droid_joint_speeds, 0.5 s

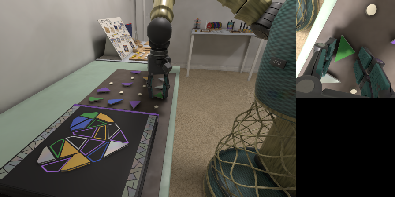R joints 126 30 45 120 -72 -55 -14, 616 -91 812, 0 0 -100, 100 -7 0, 48. Torso joints 510. Camera 743 477 1110, -13 -86 -50, -99 15 0

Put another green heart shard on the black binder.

[0.00, 0.01, 0.01, 0.00, 0.00, -0.01, 0.00, 0.73, -0.001]
